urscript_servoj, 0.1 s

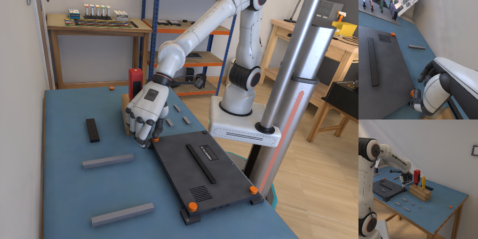R joints -48 12 112 25 30 -57, 398 482 830, 0 -1 -100, 32 95 -1, 13, tips 25 42 151, 24 91 157, 9 62 105, -14 57 94, -31 55 85. Torso joints 356. Base. Camera 294 1149 1345, 3 -85 -52, -99 -11 13
servoj([-0.8374, 0.2022, 1.9551, 0.4395, 0.5196, -0.9925])
rq_move(231)
set_thumb([0.025, 0.042, 0.151])
set_index([0.024, 0.091, 0.157])
set_middle([0.009, 0.062, 0.105])
set_ring([-0.014, 0.057, 0.094])
set_little([-0.031, 0.055, 0.085])
set_torso([0.356])
set_base([0.000, 0.000, 0.0000])

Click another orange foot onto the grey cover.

servoj([-0.8361, 0.2218, 1.9797, 0.5301, 0.4772, -1.0623])
rq_move(232)
set_thumb([0.025, 0.043, 0.156])
set_ring([-0.014, 0.057, 0.093])
set_little([-0.030, 0.055, 0.085])
set_torso([0.355])
set_base([0.000, 0.000, 0.0001])
